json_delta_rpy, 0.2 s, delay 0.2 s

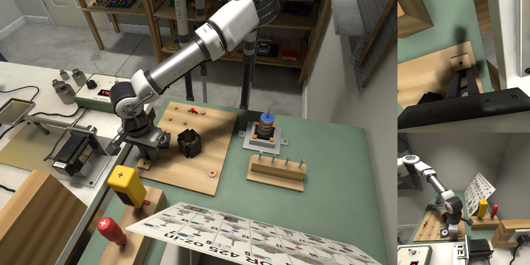R 783 -34 29, 0 1 -100, -8 -100 0, 14. Base. Camera 1103 255 612, -58 -23 -78, -29 96 -7

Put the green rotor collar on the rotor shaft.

{"arm": {"position": {"x": -13.6, "y": 26.4, "z": 29.3}, "rotation": {"roll": 0.0, "pitch": -0.1, "yaw": -8.0}, "grip": 0.10}}
